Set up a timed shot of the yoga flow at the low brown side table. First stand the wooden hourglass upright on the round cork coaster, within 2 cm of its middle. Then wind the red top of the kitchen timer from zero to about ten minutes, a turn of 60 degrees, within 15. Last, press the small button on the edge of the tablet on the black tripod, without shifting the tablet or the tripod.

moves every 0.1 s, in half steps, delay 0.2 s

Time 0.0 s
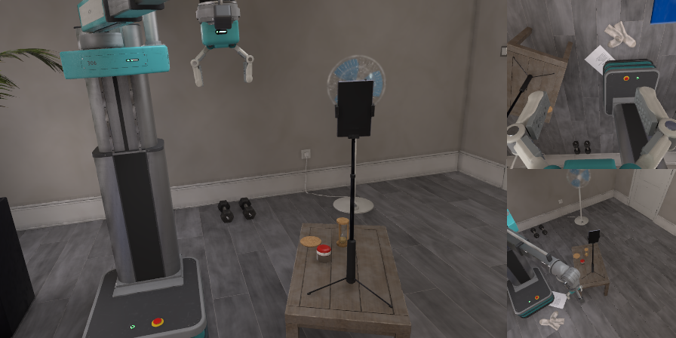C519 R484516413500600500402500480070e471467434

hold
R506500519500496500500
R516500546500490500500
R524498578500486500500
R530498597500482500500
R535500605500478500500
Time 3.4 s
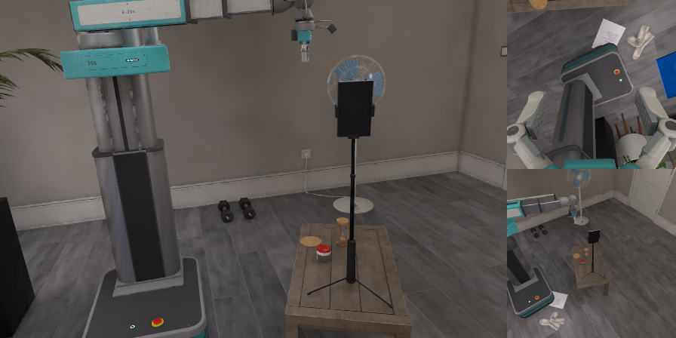C519 R541516581500600499481499402070e515467582

R537500608500478500500
R535500605502478500500
R535500605502480500500
R535500605502480500500
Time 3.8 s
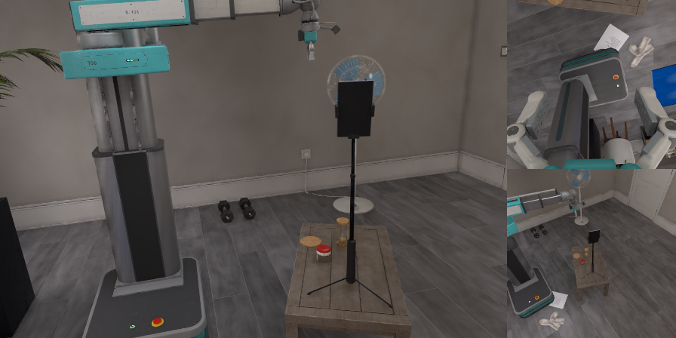C519 R549516604500600499497499400070e523467602

R535500605500478500500
R530500593500480500500
R523500570502486500500
R513500540502492498500
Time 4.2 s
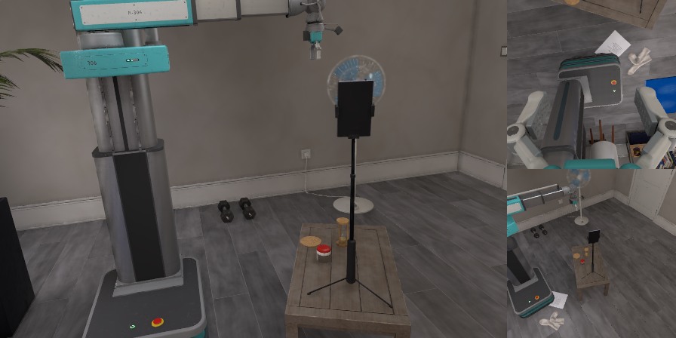C519 R556516627500600499513499401070e531467622

R504500517
hold
hold
R500500498
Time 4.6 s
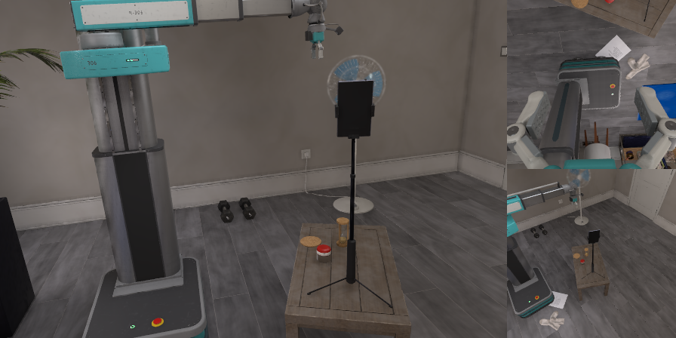C519 R559516635500600500518500402070e534467631

R500502498
R500506498
R500512500e502514500
R500520500e502520500
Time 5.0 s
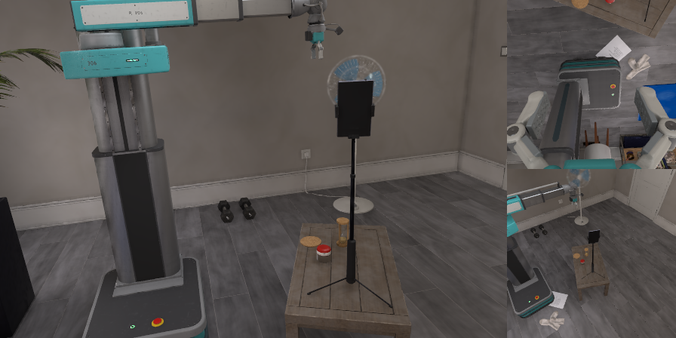C519 R559516635500600500518500402070e534467630

R500526500e502528500
R500534500e502534500
R500540500e502540500
R500544500e502542500
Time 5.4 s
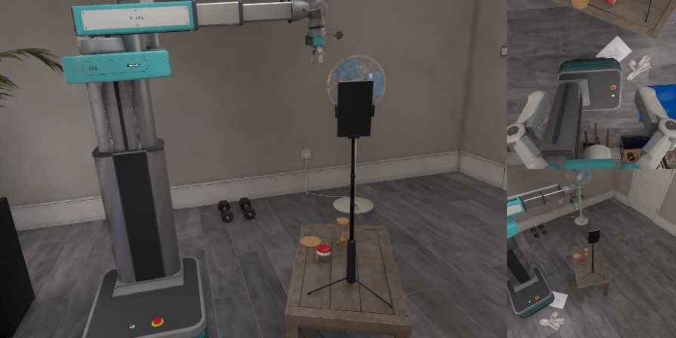C519 R559521635500600500518500402070e534471630

R500550500e502544500
R500556500e502544500
R500558500e502544500
R500558500e502544500
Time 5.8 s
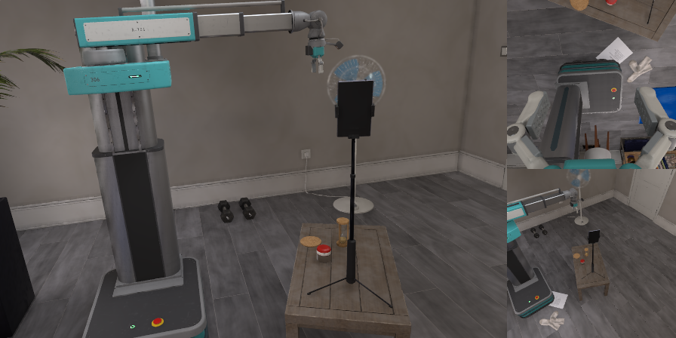C519 R559529635500600500518500402070e534481630

R500558500e502544500
R500556500e502544500
R500556500e502544500
R500558500e502544500
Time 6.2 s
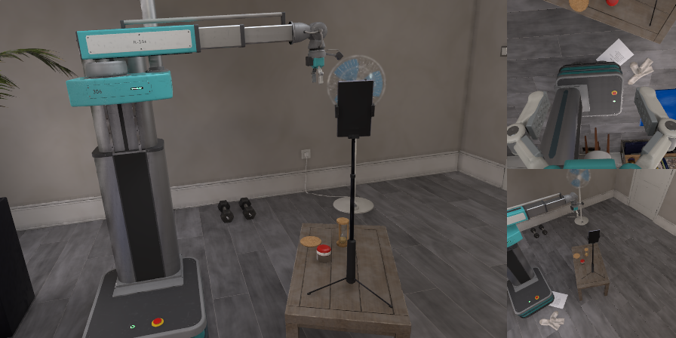C519 R559539635500600500518500402070e534491630

R500558498e502544500
R500558498e502544500
R500558500e500544500
R500558500e500544500
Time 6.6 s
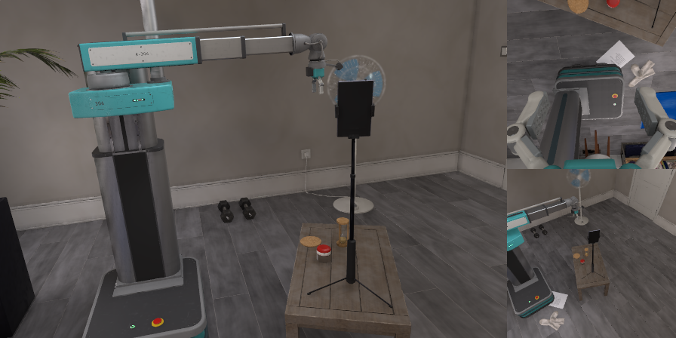C519 R559551635500600500518500402070e534501630

R500556500e500544500
R500556500e500544500
R498558500e500544500
R498558500e500544500
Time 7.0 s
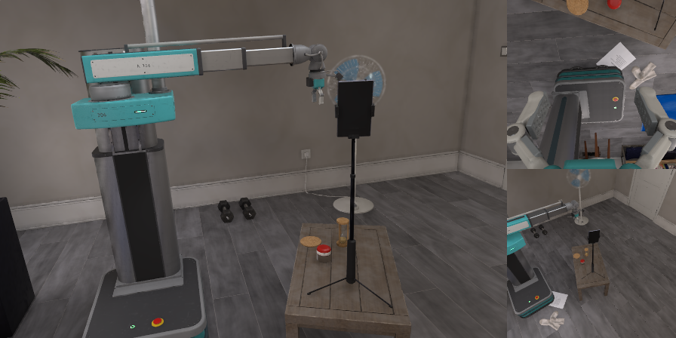C519 R559561635500600500518500402070e534511630

R500558500e502544500
R500556500e502544500
R500556500e502544500
R500556500e502544500
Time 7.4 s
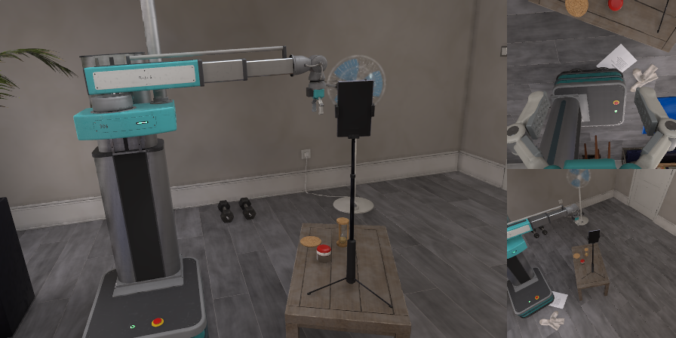C519 R559571635500600500518500402070e534521630

R500556500e502544500
R500556500e502544500
R500558500e502544500
R500556500e502544500
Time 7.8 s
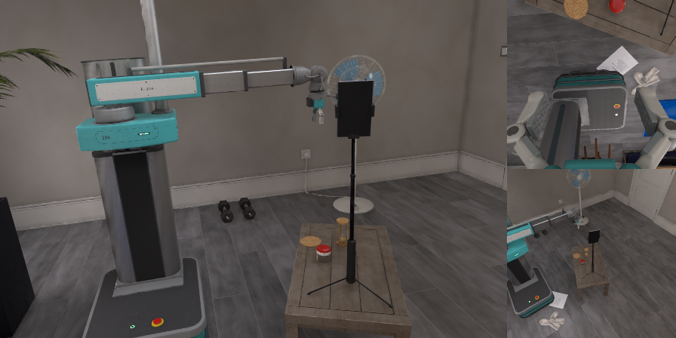C519 R559581635500600500518500402070e534531630

R500558500e502544500
R500556500e502544500
R500558500e502544500
R500556500e502544500
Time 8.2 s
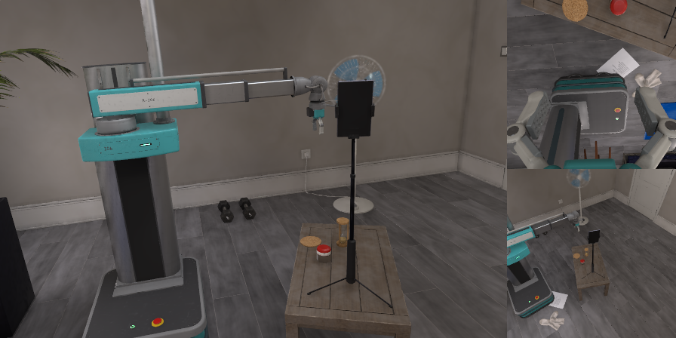C519 R559591635500600500518500402070e534541630

R500556500e502544500
R500556498e502544500
R500558498e502544500
R500556500e502544500
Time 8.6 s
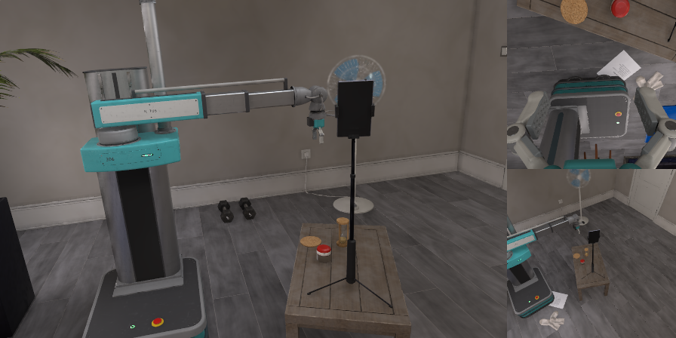C519 R559601635500600500518500402070e534551630

R500552500e502544500
R500546500e502544500
R500536500e502538500
R500526500e502526500
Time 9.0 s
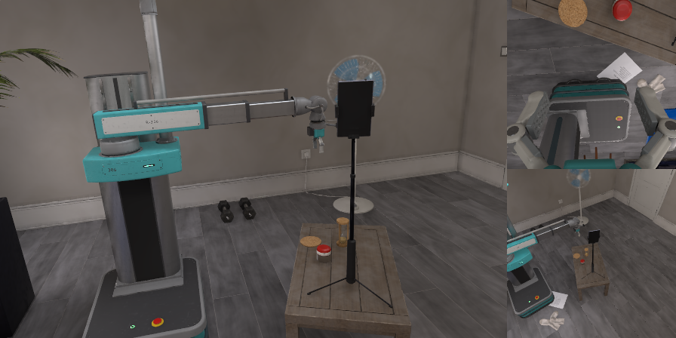C519 R559611635500600500518500402070e534561630

R500514500e502516500
R500508500e502508500
hold
hold
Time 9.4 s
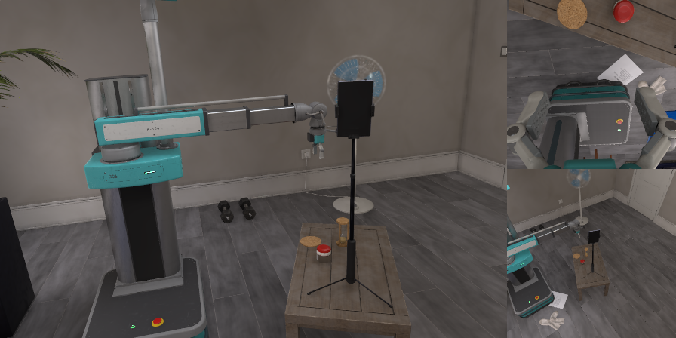C519 R559616635500600500518500402070e534567630

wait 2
R500506500
R500514500e500514500
R500522500e500522500
R500528500e500528500
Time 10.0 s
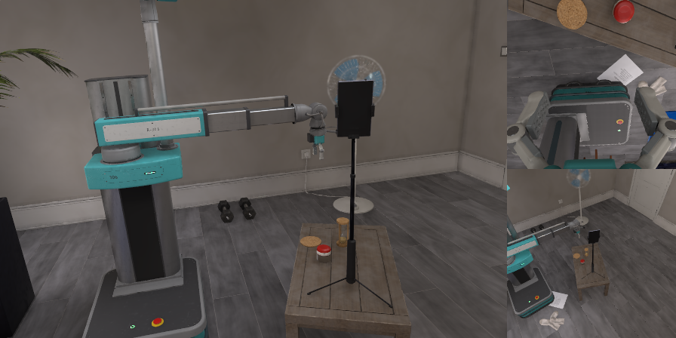C519 R559617635500600500518500402070e534568630

R500534500e500534500
R500542500e502538500
R500548500e500544500
R500556500e500544500
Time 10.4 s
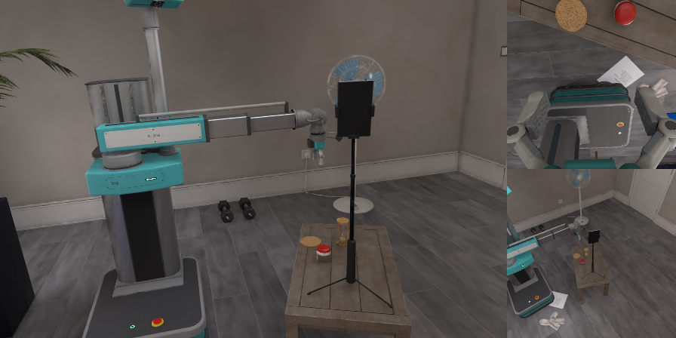C519 R559623635500600500518500402070e534574630

R500556500e500544500
R500556500e500544500
R500558500e500544500
R500556500e500544500
